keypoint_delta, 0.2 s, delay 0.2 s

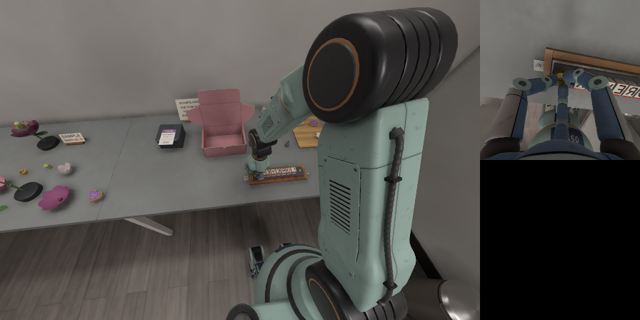R 73 649 345, 0 100 1, 97 0 -22, 12, tips 0 -12 144, 16 4 145, -7 11 145. Base. Head -6 57. Camera 700, 0 84 54, 100 0 0

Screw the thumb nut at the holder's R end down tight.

R500501503495500491506499507t500521488i468486480m524479479 B500500500
